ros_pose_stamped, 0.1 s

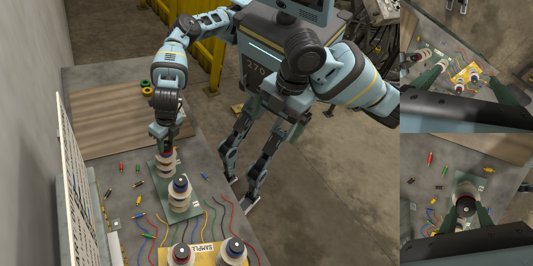R 613 -26 991, 0 0 -100, -99 -12 0, 40. L 506 268 1259, 0 0 -100, 0 100 0, 110. Base. Camera 1015 463 1755, -51 -44 -74, -72 69 9
right_pose: {position: {x: 0.6129, y: -0.0262, z: 0.9913}, orientation: {x: 0.749, y: -0.663, z: 0.000, w: 0.001}}
right_gripper: {position: 0.0402}
left_pose: {position: {x: 0.5063, y: 0.2677, z: 1.2591}, orientation: {x: 0.000, y: 1.000, z: -0.001, w: 0.001}}
left_gripper: {position: 0.1100}
base: {forward: 0.0000, left: 0.0000, turn_left: 0.000}

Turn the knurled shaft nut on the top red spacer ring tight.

right_pose: {position: {x: 0.6134, y: -0.0257, z: 0.9925}, orientation: {x: 0.584, y: -0.812, z: -0.005, w: -0.001}}
right_gripper: {position: 0.0309}
left_pose: {position: {x: 0.5063, y: 0.2681, z: 1.2592}, orientation: {x: 0.000, y: 1.000, z: -0.001, w: 0.001}}
base: {forward: 0.0000, left: 0.0001, turn_left: 0.000}
